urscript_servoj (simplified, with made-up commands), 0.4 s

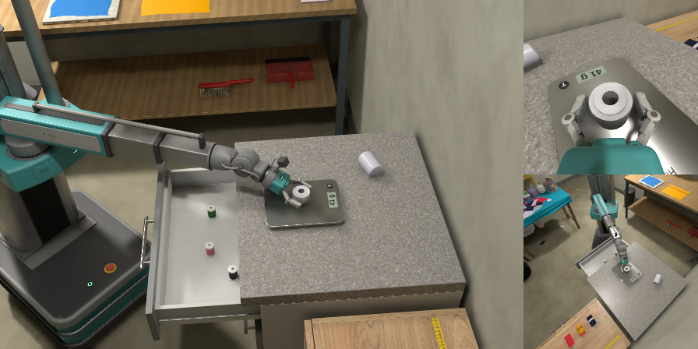R joints -24 143 136 -20 -21 -159, 922 355 909, 91 26 -34, 28 -96 1, 63. Torso joints 475. Camera 1687 -599 2209, -50 51 -70, 74 67 -4
servoj([-0.4126, 0.143, 0.136, -0.3562, -0.3662, -2.7747])
rq_move(27)
set_torso([0.475])

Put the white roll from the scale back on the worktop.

servoj([-0.4126, 0.143, 0.136, -0.3551, -0.3672, -2.7757])
rq_move(96)
